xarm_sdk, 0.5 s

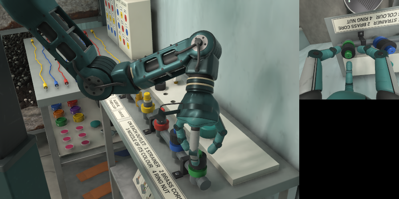R 78 -447 967, 0 0 -100, 100 4 0, 50, tips 0 -33 152, 29 17 152, -29 17 152. Base. Camera -560 -566 1468, 82 30 -48, 32 -95 -5
arm.set_servo_cartesian([77.9, -446.7, 967.2, 179.9, 0.2, 92.4])
arm.set_gripper_position(286)
arm.move_thumb(0.0, -33.1, 151.7)
arm.move_index(28.7, 16.6, 152.0)
arm.move_middle(-28.7, 16.6, 151.9)
base.move(0.0, 0.0, 0.0)

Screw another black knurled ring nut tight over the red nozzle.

arm.set_servo_cartesian([127.8, -421.1, 1002.9, 179.9, 0.3, 113.2])
arm.set_gripper_position(290)
arm.move_thumb(0.0, -33.9, 152.8)
arm.move_index(29.0, 16.9, 151.9)
arm.move_middle(-29.0, 16.7, 152.9)
base.move(0.1, 0.0, 0.0)
